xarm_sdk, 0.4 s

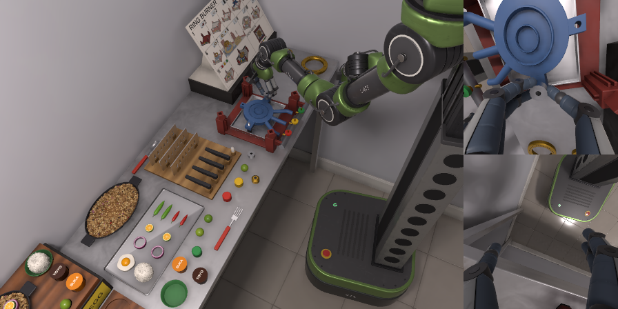R 214 -282 867, 1 0 -100, -35 94 -1, 126, tips 0 -74 145, 12 73 147, -12 73 146. L 507 -166 938, -12 6 -99, 86 -49 -13, 16, tips 0 17 144, 12 -15 145, -12 -19 146. Base. Camera 212 880 2011, 25 -54 -80, -95 -30 -9
right.set_servo_cartesian([214.4, -282.0, 867.2, -179.7, 0.8, -159.7])
right.set_gripper_position(850)
right.move_thumb(0.0, -73.7, 145.2)
right.move_index(11.5, 73.0, 146.5)
right.move_middle(-11.5, 73.3, 146.3)
left.set_servo_cartesian([507.2, -165.5, 937.5, -172.5, 0.5, 60.3])
left.set_gripper_position(108)
left.move_thumb(0.0, 16.5, 144.4)
left.move_index(11.5, -14.7, 145.1)
left.move_middle(-11.5, -18.6, 146.0)
base.move(0.0, 0.0, 0.0)

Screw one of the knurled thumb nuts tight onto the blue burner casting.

right.set_servo_cartesian([214.8, -282.1, 867.0, -179.7, 0.8, -159.7])
right.move_thumb(0.0, -74.3, 145.1)
right.move_index(11.5, 73.6, 146.6)
right.move_middle(-11.5, 73.6, 146.4)
left.set_servo_cartesian([506.4, -165.6, 940.0, -172.4, 0.5, 80.4])
left.set_gripper_position(142)
left.move_thumb(0.0, 19.6, 144.5)
left.move_index(11.5, -18.3, 145.5)
left.move_middle(-11.5, -22.0, 146.4)
base.move(0.0, 0.2, 0.0)
